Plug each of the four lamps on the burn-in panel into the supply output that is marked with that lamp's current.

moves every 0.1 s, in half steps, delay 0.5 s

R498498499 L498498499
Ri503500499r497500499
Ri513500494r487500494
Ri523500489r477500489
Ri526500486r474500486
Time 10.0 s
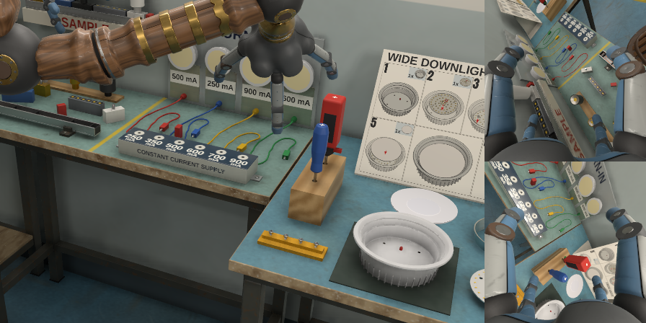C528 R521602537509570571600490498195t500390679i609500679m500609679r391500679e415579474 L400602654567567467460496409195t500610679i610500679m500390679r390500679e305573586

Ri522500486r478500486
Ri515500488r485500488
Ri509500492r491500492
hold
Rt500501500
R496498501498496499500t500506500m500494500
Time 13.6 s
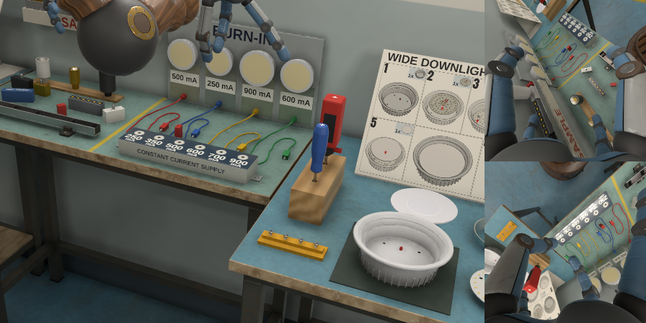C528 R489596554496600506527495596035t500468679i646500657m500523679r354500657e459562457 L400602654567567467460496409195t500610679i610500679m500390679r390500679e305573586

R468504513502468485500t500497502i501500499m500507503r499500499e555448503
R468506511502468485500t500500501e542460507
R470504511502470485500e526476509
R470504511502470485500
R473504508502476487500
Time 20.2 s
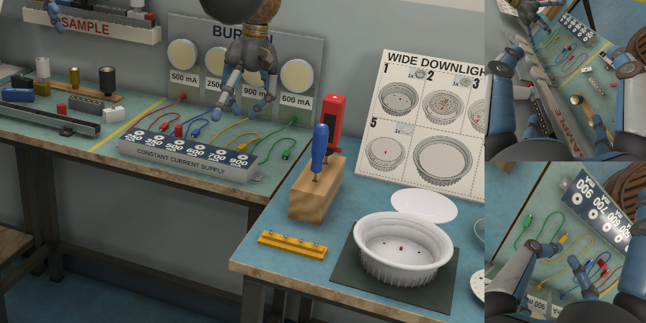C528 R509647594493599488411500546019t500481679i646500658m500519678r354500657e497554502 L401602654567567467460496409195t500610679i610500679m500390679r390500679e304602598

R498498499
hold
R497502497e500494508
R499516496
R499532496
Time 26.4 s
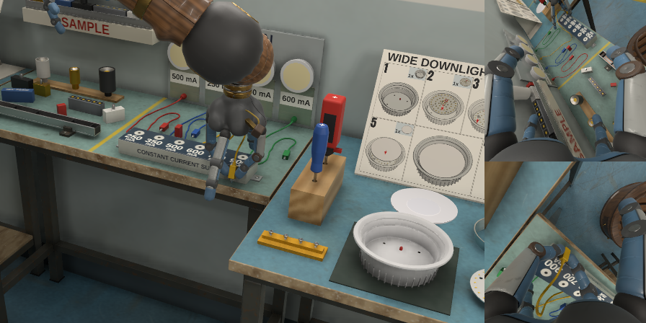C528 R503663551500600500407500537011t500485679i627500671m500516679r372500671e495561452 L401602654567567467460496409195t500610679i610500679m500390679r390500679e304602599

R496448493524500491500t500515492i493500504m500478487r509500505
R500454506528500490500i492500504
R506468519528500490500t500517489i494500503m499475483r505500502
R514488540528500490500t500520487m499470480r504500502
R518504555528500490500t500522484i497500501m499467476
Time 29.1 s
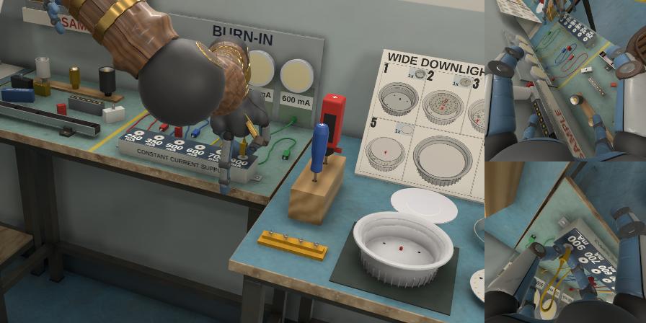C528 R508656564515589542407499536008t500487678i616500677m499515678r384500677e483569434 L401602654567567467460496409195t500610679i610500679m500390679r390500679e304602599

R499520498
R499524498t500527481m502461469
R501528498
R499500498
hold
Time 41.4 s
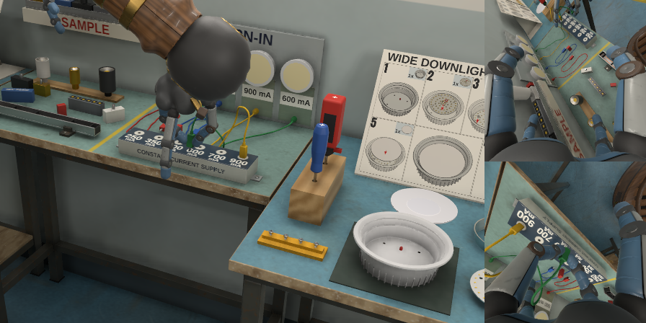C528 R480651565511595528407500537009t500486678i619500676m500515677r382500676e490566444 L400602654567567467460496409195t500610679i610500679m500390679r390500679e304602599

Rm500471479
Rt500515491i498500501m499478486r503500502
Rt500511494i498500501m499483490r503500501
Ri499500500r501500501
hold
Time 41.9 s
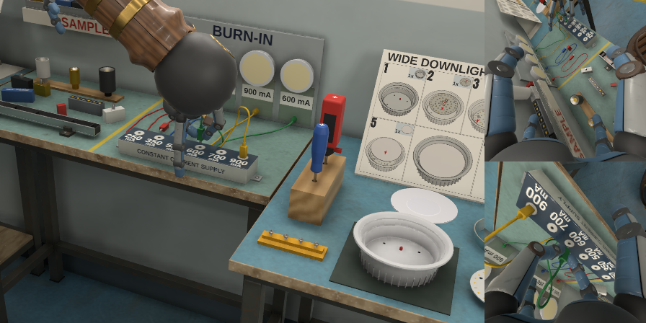C528 R483653574516590540407500537008t500486678i616500677m500514677r385500677e487570444 L401602654567567467460496409195t500610679i610500679m500390679r390500679e304602599

hold
hold
R499500498t500512493i502500500m500483490r499500499
R499504498
R498508501
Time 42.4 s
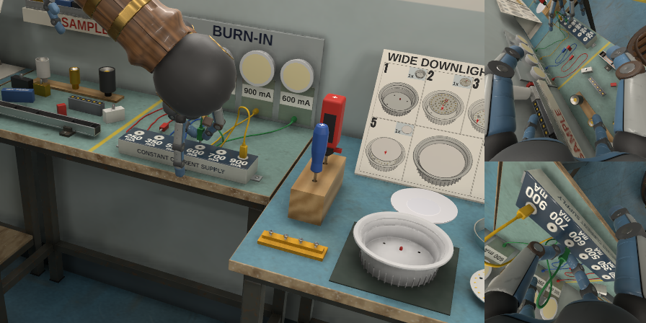C528 R483653574516590540407500537009t500485678i613500678m500514677r386500678e487570444 L401602654567567467460496409195t500610679i610500679m500390679r390500679e304602599

R498510501
R498510499
R499508498
R499506498
R498506499
R498510499t500515491i500500499m501479487
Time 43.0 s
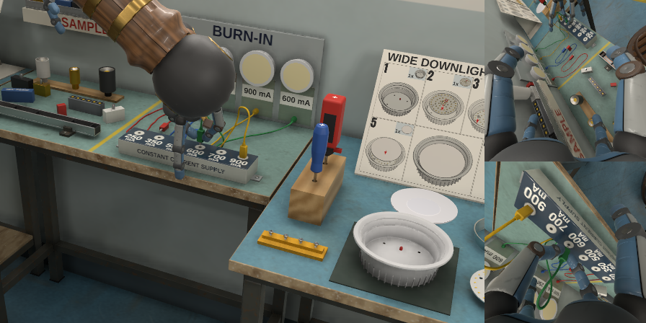C528 R483654574516590541407500537009t500485678i616500677m500514677r385500677e486571444 L401602654567567467460496409195t500610679i610500679m500390679r390500679e304602599

R499512498t500518488m501474482
R499514498t500521486m501470479
R498516501t500523484m501467476
R498518501t500526482m502464472
R499522498
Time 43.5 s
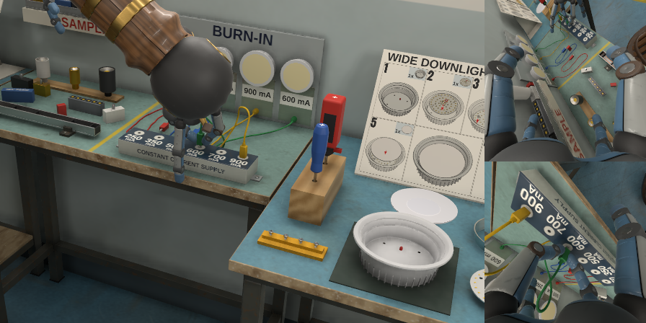C528 R483656574516590541407500537009t500486678i616500678m500514677r385500677e486571444 L400602654567567467460496409195t500610679i610500679m500390679r390500679e304602599

R499520498m502463472
R499524498m501463471
R499528498
R499500498500500500500
hold
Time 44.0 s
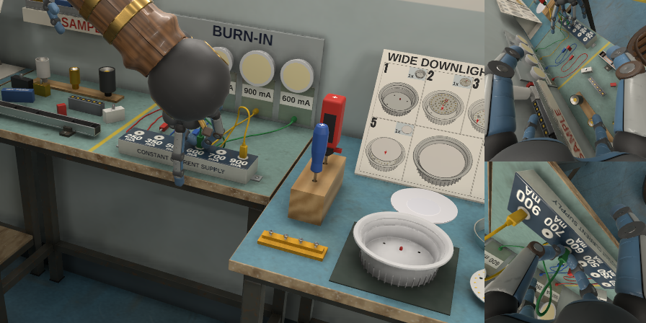C528 R483658574517590541407500537008t500487677i616500677m499514677r385500677e485572445 L400602654567567467460496409195t500610679i610500679m500390679r390500679e304602599

R500502500
hold
hold
hold
R498498499
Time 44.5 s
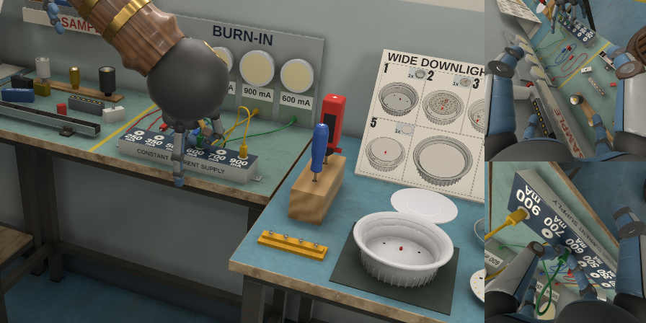C528 R483658574517589541407501536008t500486677i616500677m498514677r385500677e485572444 L400602654567567467460496409195t500610679i610500679m500390679r390500679e304602599

hold
hold
hold
R499500498496500501500t500520487m500471480
R500502500493500504500t500507496m500489494
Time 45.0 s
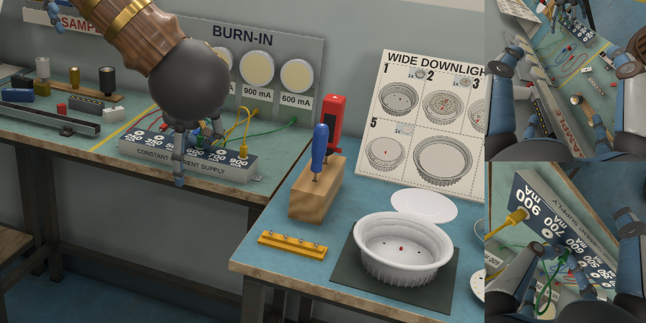C528 R483658574517590541407501536008t500486677i616500677m498514677r385500677e485572444 L400602654567567467460496409195t500610679i610500679m500390679r390500679e304602599

R500502500493500504500t500499500m500501500
R500502500492500502500t500499500
R500502500492500502500t500499500m500501500
R500500500495500504500
R500498500497500503500t500498500i502500499m501500499r498500499
R498492499496500501500
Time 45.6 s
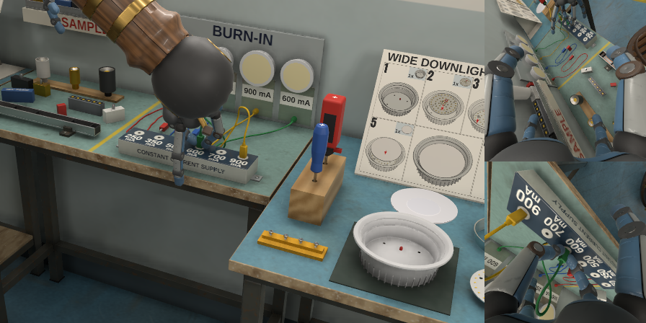C528 R483658574515591539407500536008t500486678i616500677m498514677r385500677e486571446 L400602654567567467460496409195t500610679i610500679m500390679r390500679e304602599

R497472497
R497446497498502501500
R496422495
R494408495498500501500i507500497m500500501r493500497
R486414508497500503500t500499501i517500491m500502502r482500490
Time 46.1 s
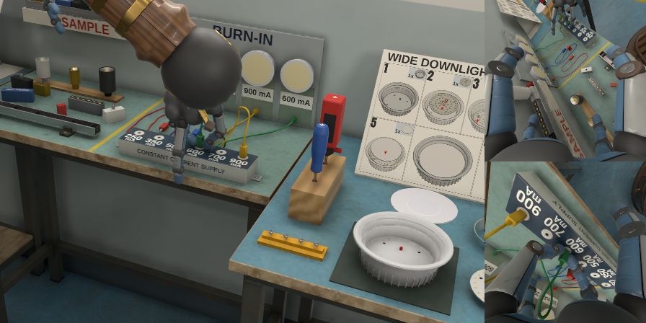C528 R483658574513593534407500536013t500484678i616500676m498517678r385500677e489570450 L401602654567567467460496409195t500610679i610500679m500390679r390500679e304602599

R476430526495500504500t500498501i520500488m501502502r480500488
R466452547494498502500i518500488m501502501r481500488
R457472567492498502500i513500490r488500491
R448490580492498502500i508500493r492500493
R444498587492498502500i505500496m500501500r495500496
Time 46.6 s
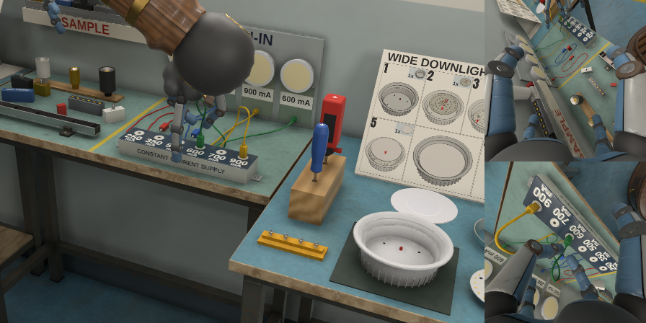C528 R483642573513594532407500537014t500483678i619500675m499517677r382500676e493563449 L401602654567567467460496409195t500610679i610500679m500390679r390500679e304602599

R443500590492498502500
R442502588492498502500
R450508577490498503500
R460514568487498504500
R474524553481496508500
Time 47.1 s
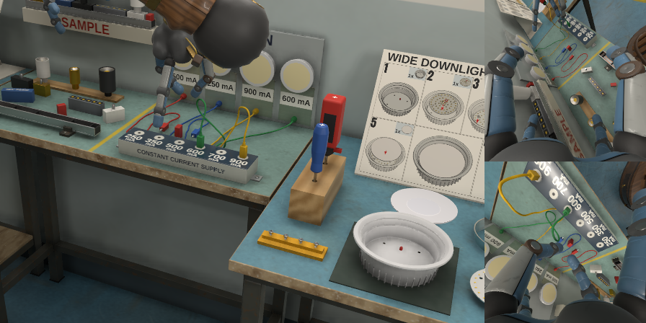C528 R473631588510596526407500536018t500481679i643500660m500519679r358500661e498561470 L401602654567567467460496409195t500610679i610500679m500390679r390500679e304602599

R485534540478494509500
R495544526474494510500
R501548516474494510500
R503538512478496509500
R502526506483496505500
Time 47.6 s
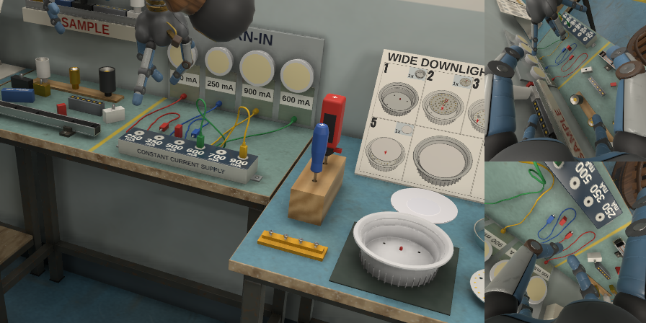C528 R459633611506599515406500535019t500481679i646500658m500519679r354500658e493561503 L400602654567567467460496409195t500610679i610500679m500390679r390500679e304602599

R502512501492498502500
R501502498
hold
hold
hold
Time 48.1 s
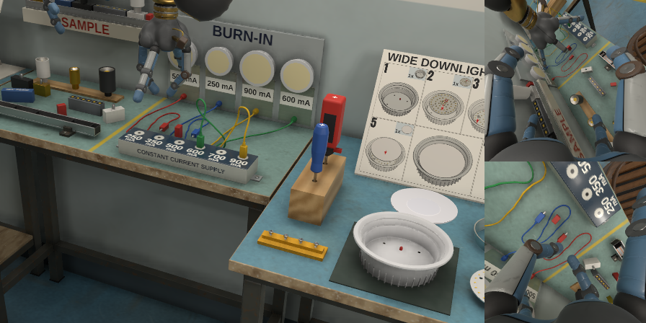C528 R457645618496599490405499530019t500481679i646500658m500520679r354500658e484559524 L400602654567567467460496409195t500610679i610500679m500390679r390500679e304603599

hold
hold
hold
R501498496
hold
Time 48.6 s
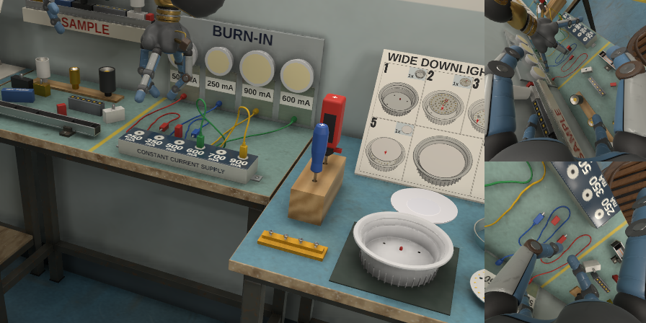C528 R457647618495599487404499529019t500481679i646500658m500520679r354500658e482559527 L400602654567567467460496409195t500610679i610500679m500390679r390500679e304603599

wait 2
R501522498e493502510
R501546498e486510510
R502558499501502498500
R501562498
R501562498
R501554498
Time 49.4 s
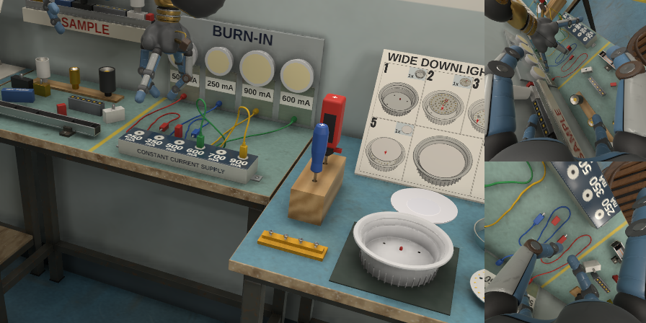C528 R458647618495599487404499529019t500481679i646500658m500520679r354500658e482559526 L400602654567567467460496409195t500610679i610500679m500390679r390500679e304603599

R499538496
R499520498504502499500
R499508498
hold
Rt500499501
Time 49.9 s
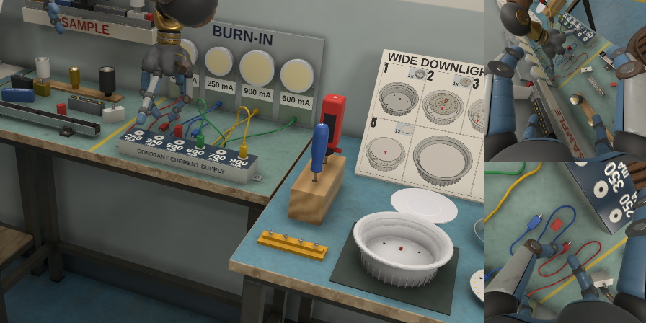C528 R458665618496599486405500530019t500481679i646500658m500520679r354500658e476565529 L400602654567567467460496409195t500610679i610500679m500390679r390500679e304603599

Rt500502501m500498501
Rt500504501m500496501
Rt500505500
Rt500506500m499494500
R501504496t500501499m499498499
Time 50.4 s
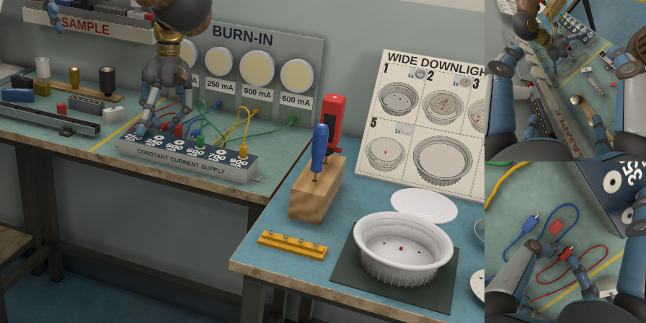C528 R458669618496599488405500531018t500481678i646500658m500519678r354500658e475567528 L400602654567567467460496409195t500610679i610500679m500390679r390500679e304603599

Rt500504498m499494497
Rt500507495i496500503m499490493r504500503
Rt500509495i491500507m499487493r509500507
hold
Ri492500506r508500506
Ri492500506r508500506
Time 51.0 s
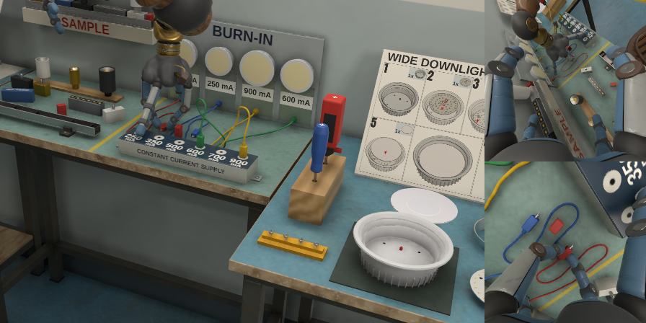C528 R458668618496599488405500531012t500485680i646500658m501516680r354500658e475567528 L400602654567567467460496409195t500610679i610500679m500390679r390500679e304603599

hold
Ri492500506r508500506
R499500496
R497482490506500498500e514494485
R495458483512500497500m500488493r508500505e532492461
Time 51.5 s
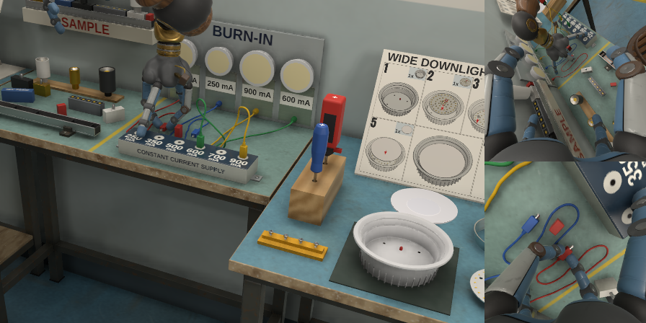C528 R458668618496599487405500531010t500486679i642500661m500515679r362500664e475567528 L400602654567567467460496409195t500610679i610500679m500390679r390500679e304603599

R496436472519502494500i492500506r508500505e546494437
R498424459523504493500i492500505r507500504
R510434441521504494500i492500505r507500504
R524454426519502494500i492500505
R534470415517502495500i492500505r504500502
R536478408515504494500i491500505r503500501e527502379
